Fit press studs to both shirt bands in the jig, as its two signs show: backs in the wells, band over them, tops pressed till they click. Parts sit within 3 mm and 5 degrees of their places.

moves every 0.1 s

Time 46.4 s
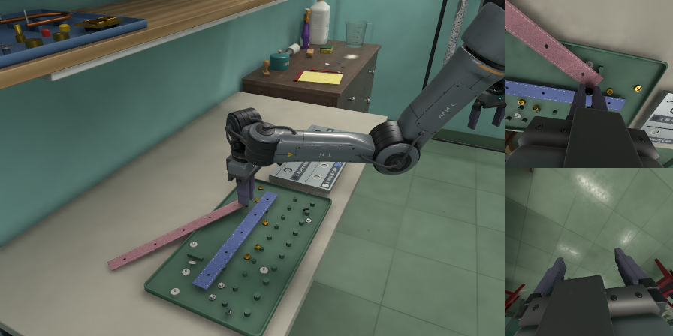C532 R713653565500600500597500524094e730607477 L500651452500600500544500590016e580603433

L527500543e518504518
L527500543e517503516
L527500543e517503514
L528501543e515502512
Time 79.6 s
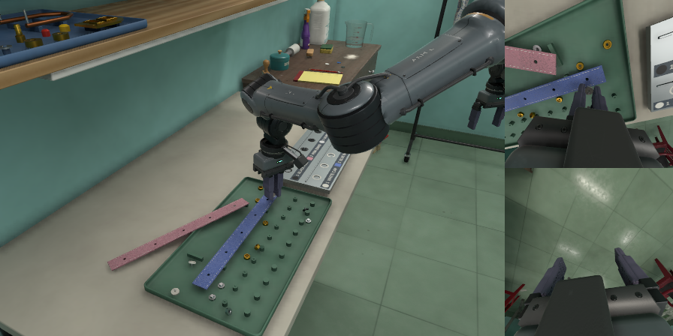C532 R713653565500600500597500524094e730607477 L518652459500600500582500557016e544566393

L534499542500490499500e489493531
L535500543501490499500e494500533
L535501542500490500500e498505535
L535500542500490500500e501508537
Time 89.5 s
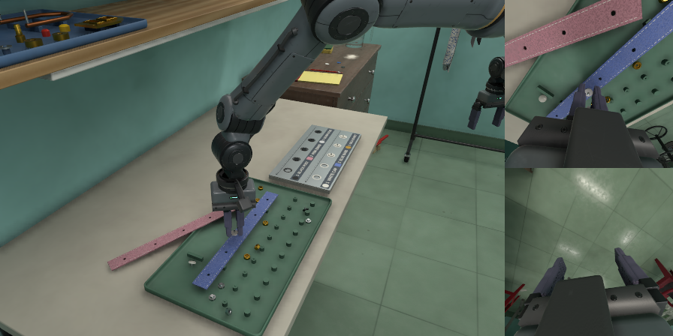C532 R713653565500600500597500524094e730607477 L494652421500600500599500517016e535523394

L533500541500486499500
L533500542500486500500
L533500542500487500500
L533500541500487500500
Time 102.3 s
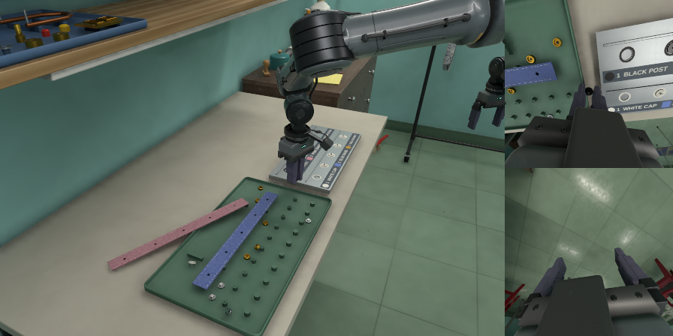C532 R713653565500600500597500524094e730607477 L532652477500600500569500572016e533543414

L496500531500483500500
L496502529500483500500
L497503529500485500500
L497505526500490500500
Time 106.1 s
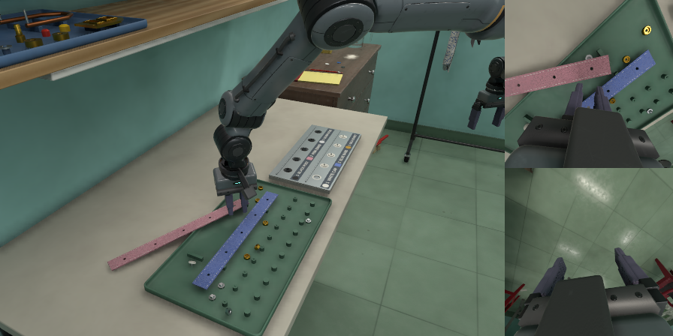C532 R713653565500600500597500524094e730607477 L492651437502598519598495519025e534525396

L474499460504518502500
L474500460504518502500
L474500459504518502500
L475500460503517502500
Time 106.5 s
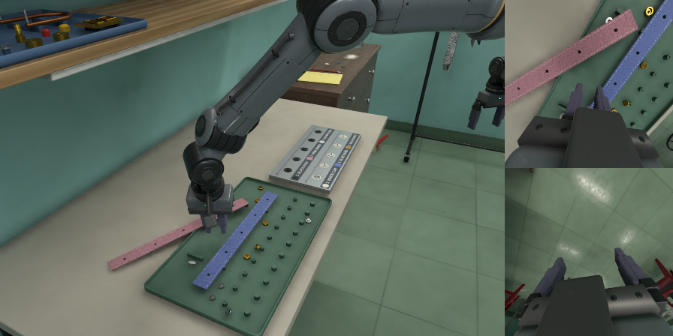C532 R713653565500600500597500524094e730607477 L481651419505597524600497490025e534526396

L476501463503516502500
L477502466503515501500
L481502473503512501500
L488503484502508501500
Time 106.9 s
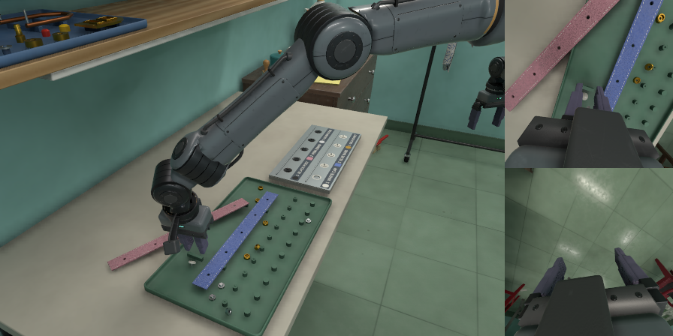C532 R713653565500600500597500524094e730607477 L472651405509596526595500470025e534538398

L492505492502506500500
L494505491501504500500e511543494
L498504488500503500500e511531492
L497501493e508519495
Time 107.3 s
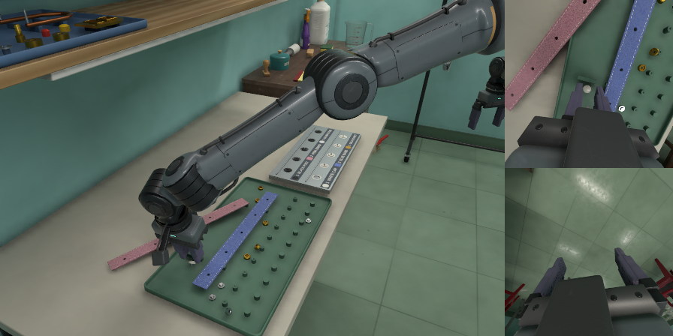C532 R713652565500600500597500524094e730607477 L470653401511596527593499464025e538554396

L497501497e504510498
hold
hold
hold
L500504501500498500500
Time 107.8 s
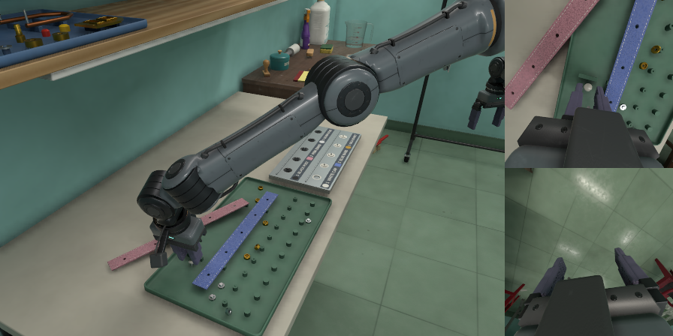C532 R713653565500600500597500524094e730607477 L470653400511596527594500465025e539556396

L500508501500496500500
L500510501
L500509500
L500507500
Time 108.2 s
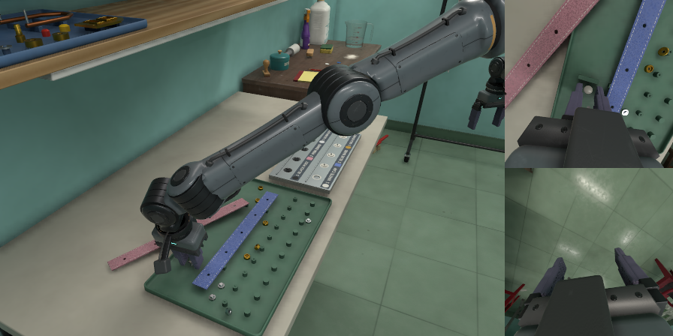C532 R713653565500600500597500524094e730607477 L470658401510596527595499468025e541561396

L499504500
hold
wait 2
L500500500500500500485
hold
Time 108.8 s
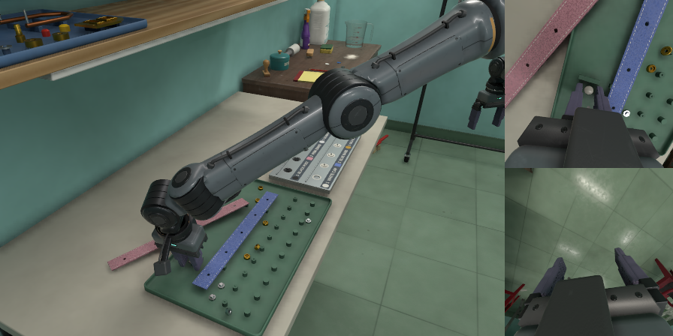C532 R713653565500600500597500524094e730607477 L470658401510596527595500468025e541563397

hold
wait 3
L500500500500500500493
hold
hold
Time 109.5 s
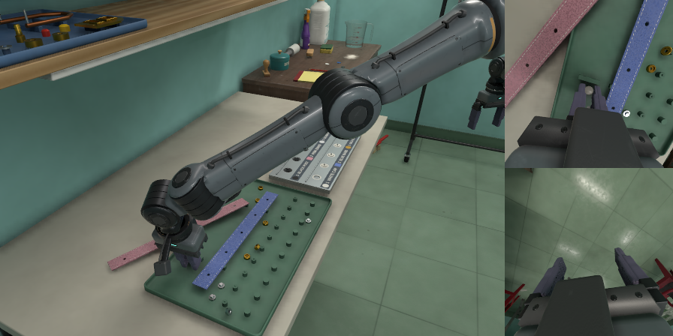C532 R713653565500600500597500524094e730607477 L470658401510596527595500468016e541563397

Le498494499
Le494485499
Le493482500
Le494484501
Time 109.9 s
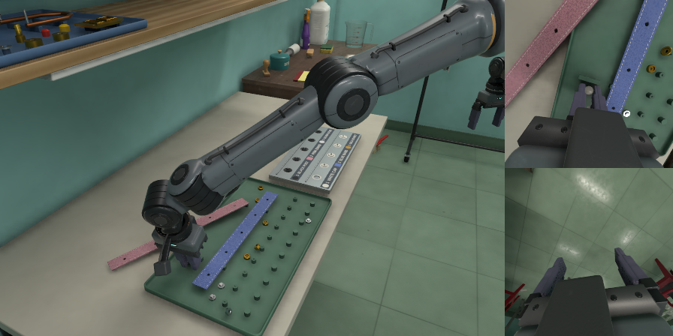C532 R713653565500600500597500524094e730607477 L470658401510596528595500468016e539558397

L500500500
Le497493501
hold
hold
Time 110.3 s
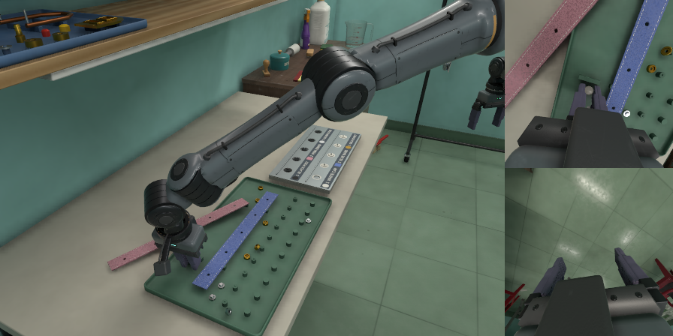C532 R713653565500600500597500524094e730607477 L470658401510596527595500468016e538554397

Le500501504
L500500500e501506508
Le501508508
L501500500500500500500e502512510
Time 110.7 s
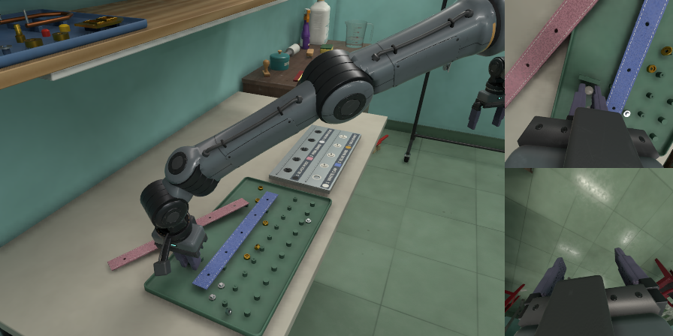C532 R713653565500600500597500524094e730607477 L470658401510596527595500467016e538557399

Le504516513
L500499501e504514513
L499494501498499501500e499500506
L499491500495499502500e493484502
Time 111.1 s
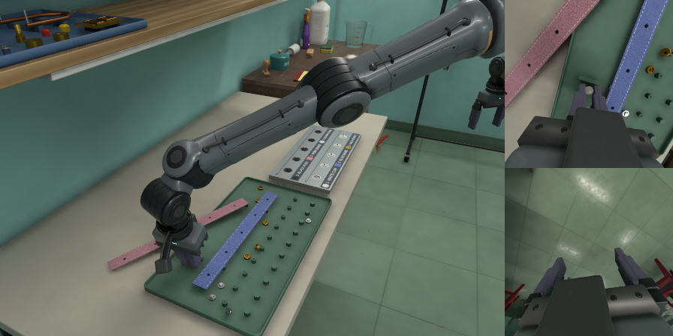C532 R713653565500600500597500524094e730607477 L469657401508596526595501469016e539561404

L498492499489499503500e492479501
L500498498485499504500e493484502
L501500498483499504500
L501500496482498504500
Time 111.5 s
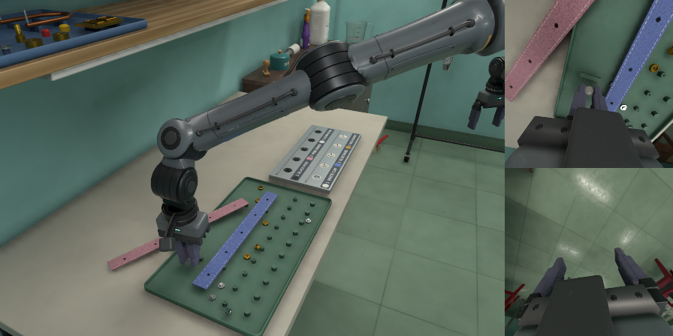C532 R713653565500600500597500524094e730607477 L469656400502600504595499470016e536554405

L500500496482498504500
L500499496482499505500e498497499
L499499497483499505500e500501503
L500500496483498505500
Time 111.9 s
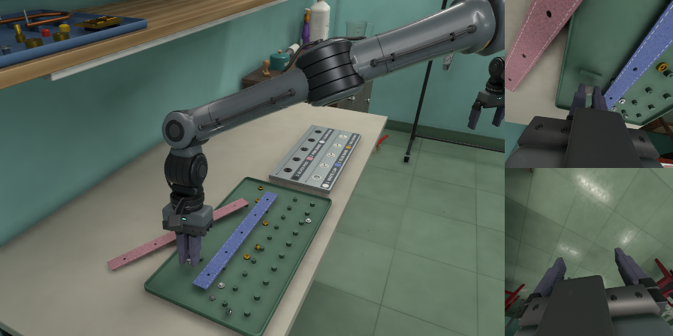C532 R713653565500600500597500524094e730607477 L469655398496597477596497473016e536553405

L499500497483498505500
L499499497482498505500
L499499498482498505500
L499499498483499506500
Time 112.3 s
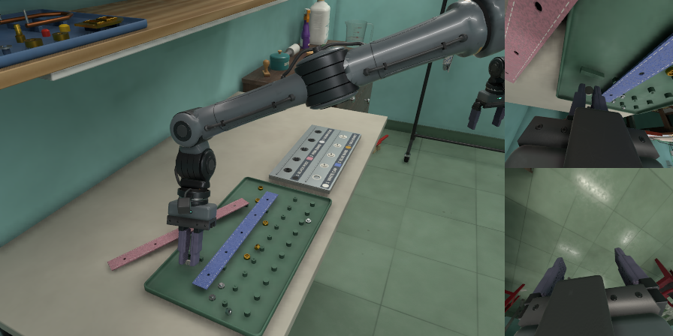C532 R713653565500600500597500524094e730607477 L469655397491587452597498477016e537558415

L498498499483499506500
L497497499482499506500
L500497501482499505500e512513537
L501498499482498505500e507509515
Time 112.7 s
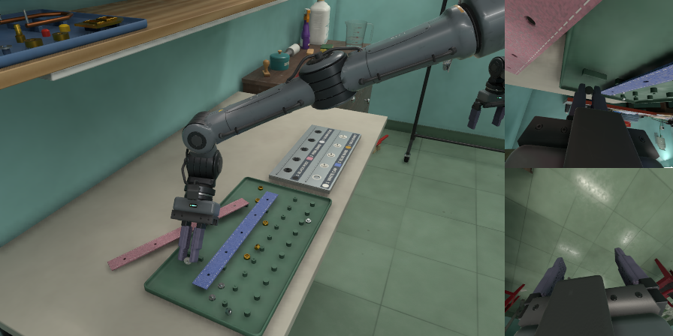C532 R713652566500600500597500524094e730607477 L468654398486571431598499478016e541564431

L501498495483498505500
L500497496485499504500e507511504
L500498499489499503500e505509499
L500499499493499502500
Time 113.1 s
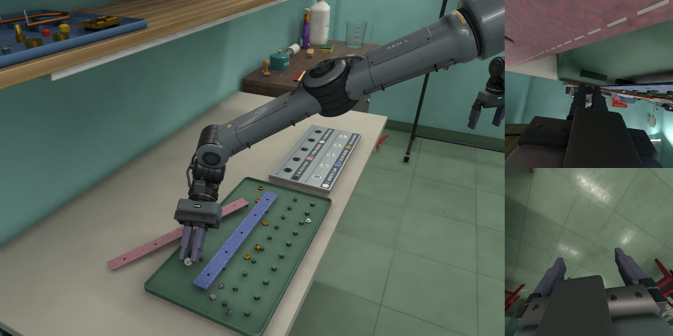C532 R713652565500600500597500524094e730607477 L469653396484555418598499481016e543568433

hold
L500500500
hold
hold
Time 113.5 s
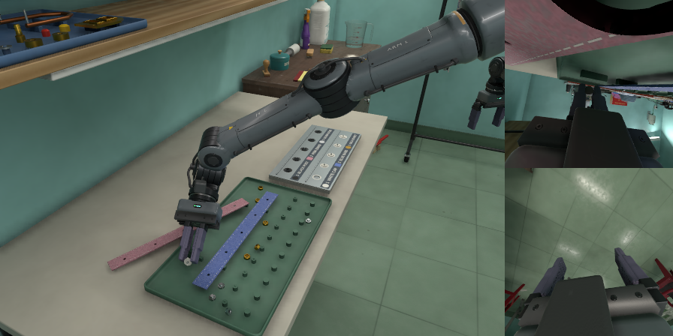C532 R713653565500600500597500524094e730607477 L469653396484554417598500481016e544569433

L500505501
L500508502e502506495
L501508502e502507493
L500506500500500500510e502505494
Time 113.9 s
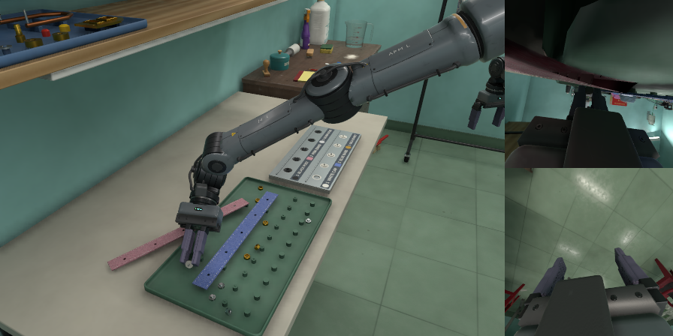C532 R713653565500600500597500524094e730607477 L469656397484554417598500481016e544571431

L499503500500500500507
hold
hold
hold
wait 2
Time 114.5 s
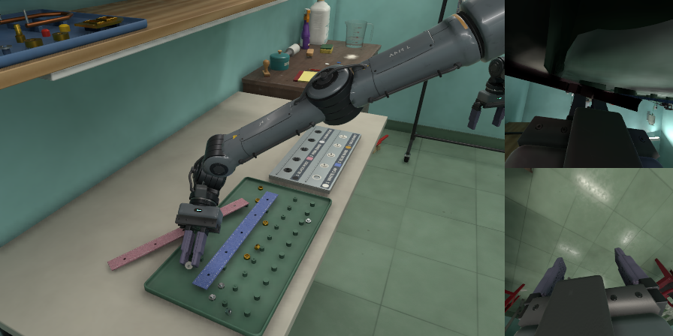C532 R713653565500600500597500524094e730607477 L469656397484554417598500481016e545572431

hold
hold
hold
hold
hold
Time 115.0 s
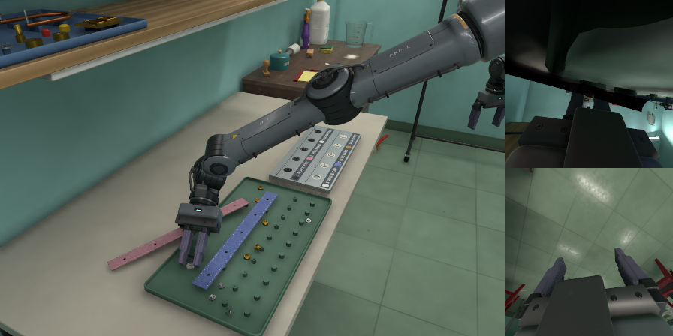C532 R713653565500600500597500524094e730607477 L469656397484554417598500481023e545572431

L500492499e496496493
L499486498501500500500e492493484
L498490498507500499500e491491478
L500498499514500497500e491490475
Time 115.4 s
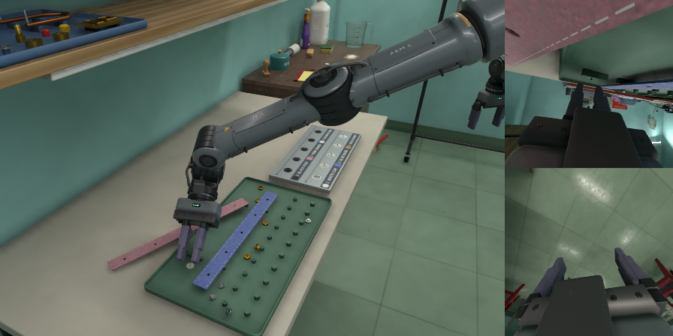C532 R713652565500600500597500524094e730607477 L468652397484560421598500481023e543569425

L501501501517500496500
L501502502518499496500
L500502502518499496500
L500502501518500496500
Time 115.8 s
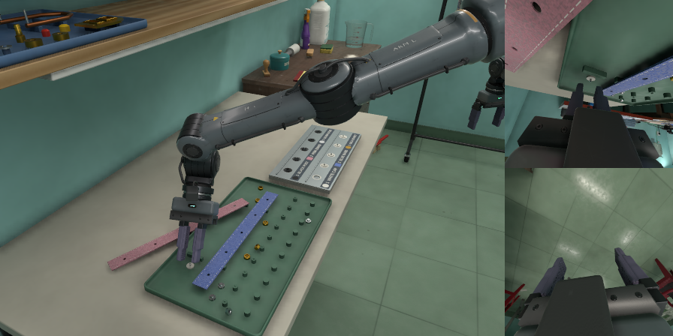C532 R713652565500600500597500524094e730607477 L468653397488579440598500481023e540564415

L501502501518500496500
L501501502518500496500
L501501503518500496500
L500501502518500496503
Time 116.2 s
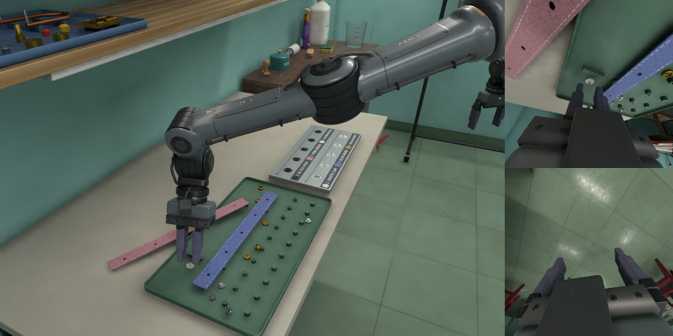C532 R713653565500600500597500524094e730607477 L469654398493593464598500481023e538560406

L500501502518500495500
L500501502517500496500
L501501503515500497500
L496498500513500499500
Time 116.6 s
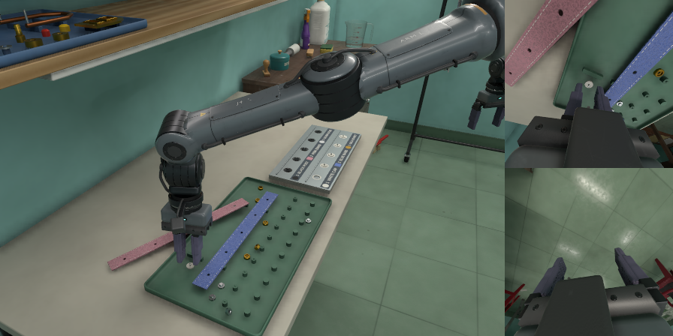C532 R713653565500600500597500524094e730607477 L469654399498599488598500481026e538558403

L497499501511500498500e495490518
L502501502508500497500
L510506504506500496500e499498498
L503502500503500499500e501501493
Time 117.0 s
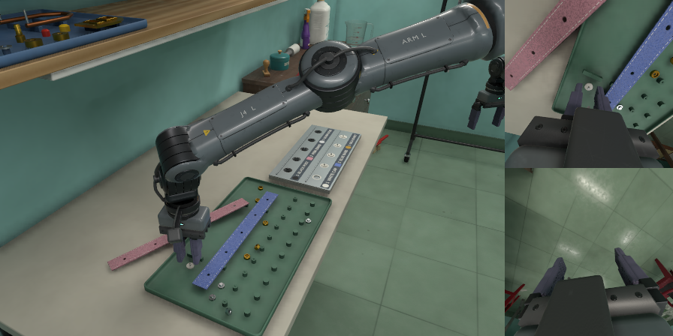C532 R713653565500600500597500524094e730607477 L469654400500600500598500481026e536555407

L500500499
hold
hold
L499505500
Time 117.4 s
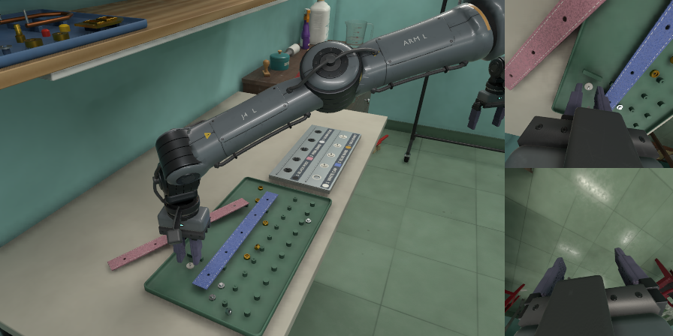C532 R713653565500600500597500524094e730607477 L469654399500600500598500481026e536555406

L499509500e503507495
L500510500e504509494
L500508499e503507496
L500506500e503506497
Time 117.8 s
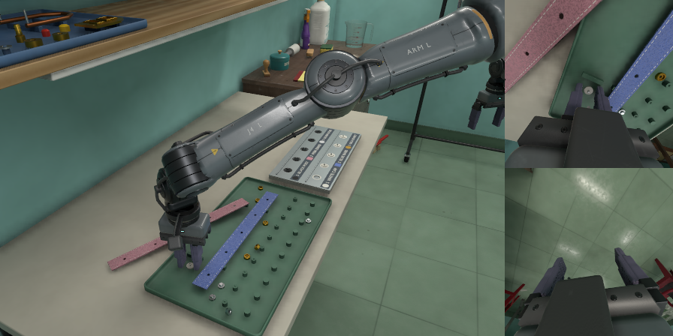C532 R713653565500600500597500524094e730607477 L469658399500600500598500481026e538558404

L499504500e502505497
hold
L500501500
L500500500500500500484
hold
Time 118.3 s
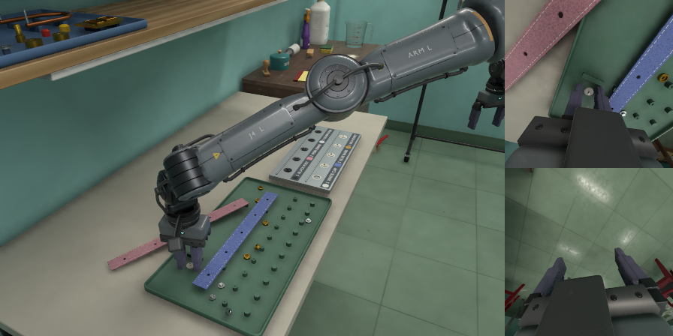C532 R713653565500600500597500524094e730607477 L469659399500600500598500481026e538559404

hold
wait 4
L500500500500500500493
hold
hold
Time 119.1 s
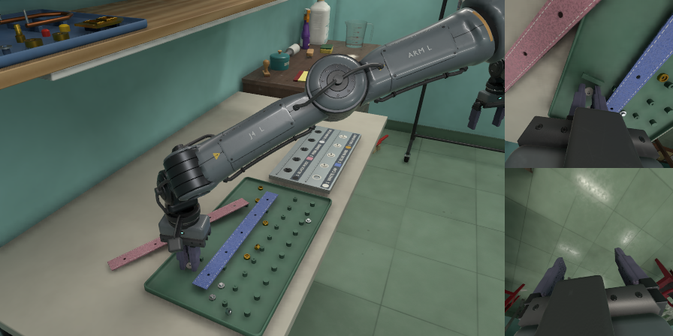C532 R713653565500600500597500524094e730607477 L469659399500600500598500481016e538559404

L499491500e502501496
L499482501500499501500e503502489
L506482508500496501500e508510480
L517488516500493499500e513516474
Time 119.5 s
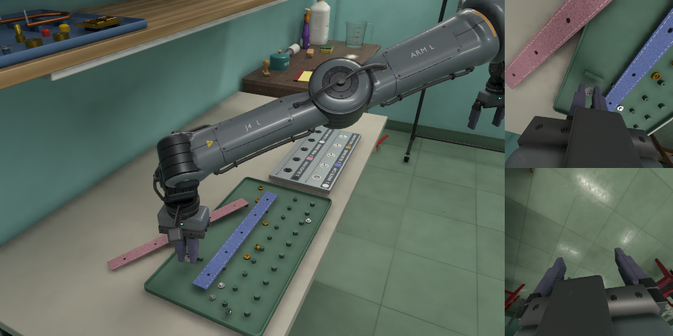C532 R712653565500600500597500524094e730607477 L469653401498600500599501484016e540561398

L529494525500490498500
L535497533501486499500
L536499537501483500500e516514479
L536500538500482500500e507499481
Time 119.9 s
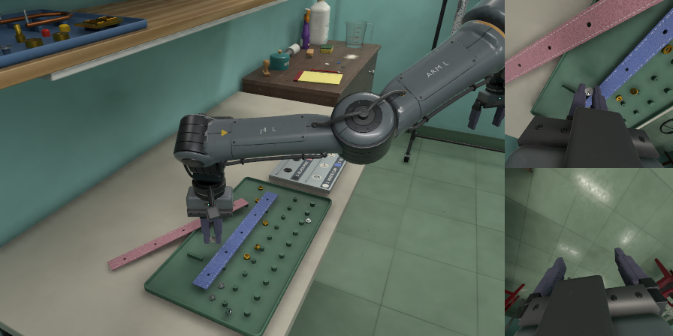C532 R713652565500600500597500524094e730607477 L483652415499600500600501504016e549570387

L537500539500483499500e503496487
L538500539501483499500e502498492
L538500539501483499500e500497496
L537500540501483500500e496494501
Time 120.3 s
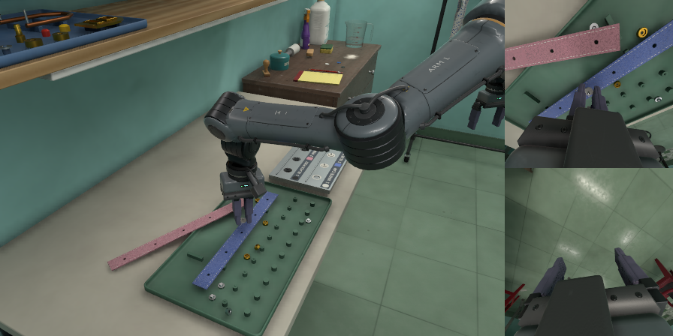C532 R713653565500600500597500524094e730607477 L499652432500600499596500529016e550569383

L535499540501483500500e492489505
L535499540501483500500e488486509
L536500540501482500500e486484514
L536499541501482500500e484483520
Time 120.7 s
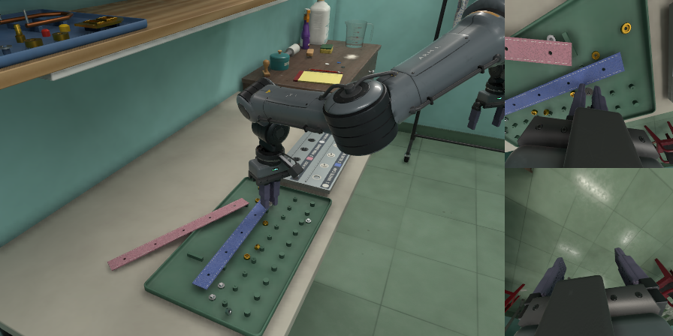C532 R713653565500600500597500524094e730607477 L516652449500600499585501553016e545563387

L535499541501483500500e484484526
L535499541501483500500e487489529
L535499540501483500500e492498531
L535499539501483500500e497508532
